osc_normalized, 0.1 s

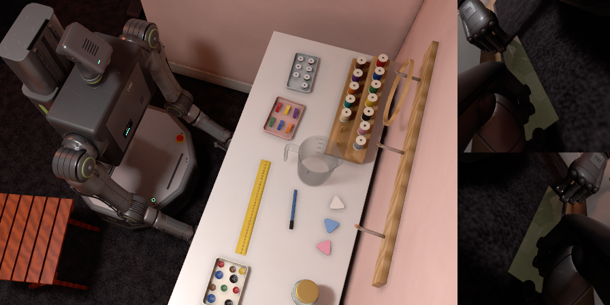R 451 -132 17, 21 0 -98, 0 100 0, 3, tips 21 24 130, 23 39 94, 7 52 89, -12 48 79, -25 46 71. L 446 121 17, 21 0 -98, 0 100 0, 4, tips 21 -24 130, 24 -39 94, 7 -52 88, -12 -48 79, -26 -46 71. Camera 793 -599 2208, -17 36 -92, 94 34 -5

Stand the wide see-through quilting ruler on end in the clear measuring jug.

[-0.025, -0.002, 0.024, 0.000, 0.000, 0.000, 0.99, 0.000, 0.000, 0.000, 0.000, 0.000, 0.000, 0.000, 0.000, 0.000, 0.000, 0.000, 0.000, 0.000, 0.000, 0.000, -0.023, -0.003, 0.023, 0.000, 0.000, 0.000, 0.99, 0.000, 0.000, 0.000, 0.000, 0.000, 0.000, 0.000, 0.000, 0.000, 0.000, 0.000, 0.000, 0.000, 0.000, 0.000]
